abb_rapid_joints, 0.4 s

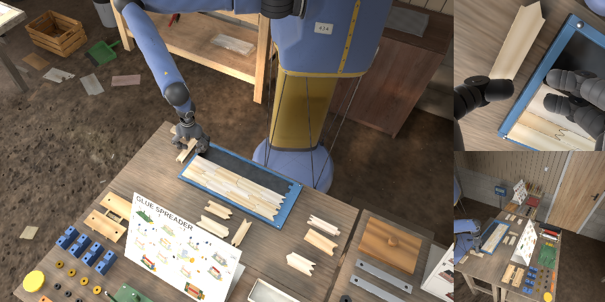R joints 90 92 -115 126 -70 -15 33, 412 -575 56, 0 0 -100, 3 100 0, 33, tips 0 -28 158, 15 27 160, -15 27 160. Torso joints 780. Base. Camera 1330 -368 1326, -58 -3 -81, -4 100 -1
MoveAbsJ [90.4,92.0,-115.3,126.0,-69.6,-14.6,33.1], vmax, fine, tool0;
g_MoveTo 32.8;
Set_thumb [0.0,-28.1,157.7];
Set_index [15.2,27.2,159.7];
Set_middle [-15.2,27.2,159.7];
Set_torso [780.0];
Set_base [0.0,0.0,0.0];

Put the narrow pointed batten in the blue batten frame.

MoveAbsJ [88.3,95.4,-114.4,125.4,-68.3,-14.6,52.4], vmax, fine, tool0;
g_MoveTo 34.3;
Set_thumb [0.0,-29.3,158.5];
Set_index [15.2,27.9,160.5];
Set_middle [-15.2,28.4,160.5];
